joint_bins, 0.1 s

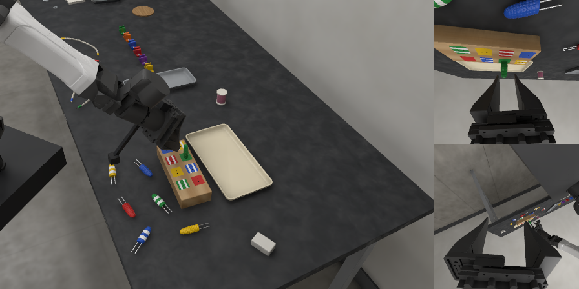R joints 30 -19 141 21 60 9, 250 -87 129, 21 69 -69, -57 66 49, 75. L joints -29 12 123 0 108 23, 423 538 90, 45 59 -67, -84 54 -9, 32. Camera 750 -98 780, -22 69 -69, 92 38 8

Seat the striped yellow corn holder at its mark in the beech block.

128 128 128 128 128 128 255 121 128 119 157 114 143 109
